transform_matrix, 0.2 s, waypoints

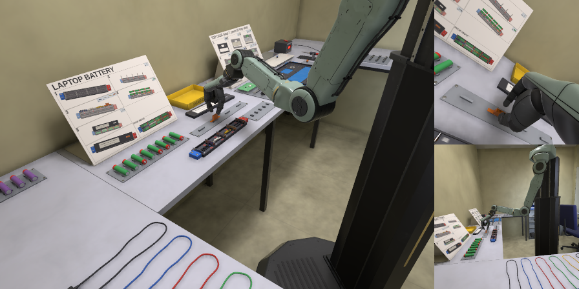R 353 -528 818, 0 0 -100, 63 -77 0, 7, tips 20 38 148, 21 75 150, 8 53 90, -14 48 80. Base. Camera 509 555 1334, -13 -84 -54, -99 16 -2
matrix: 0.774 0.634 0.004 0.353 0.634 -0.774 -0.001 -0.528 0.003 0.004 -1.000 0.818; gripper: 0.007; thumb: 0.020 0.038 0.148; index: 0.021 0.075 0.150; middle: 0.008 0.053 0.090; ring: -0.014 0.048 0.080
base: 0.000 0.000 0.000

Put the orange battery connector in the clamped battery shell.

matrix: 0.774 0.634 0.004 0.353 0.634 -0.774 -0.001 -0.527 0.003 0.004 -1.000 0.816; index: 0.021 0.075 0.149; middle: 0.008 0.052 0.091
